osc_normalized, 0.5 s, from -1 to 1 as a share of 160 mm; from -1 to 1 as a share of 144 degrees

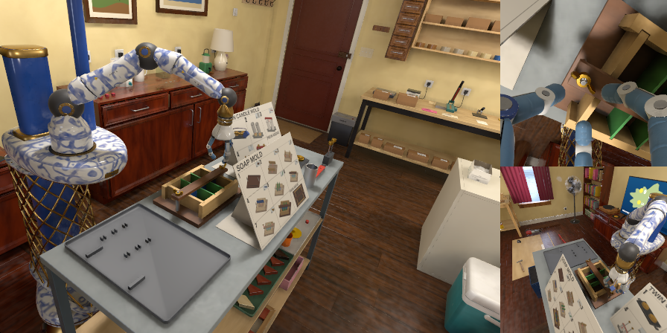R 513 348 977, 0 0 -100, -1 -100 0, 42, tips 0 -29 146, 25 14 147, -25 15 147. Base. Camera 1133 -594 1549, -40 79 -47, 85 51 13

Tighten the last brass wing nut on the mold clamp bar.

[-0.207, -0.159, 0.652, 0.090, -0.117, 0.000, 0.29, 0.000, -0.006, 0.000, 0.006, 0.003, 0.000, -0.006, 0.004, 0.000, 0.000, 0.000, 0.000]
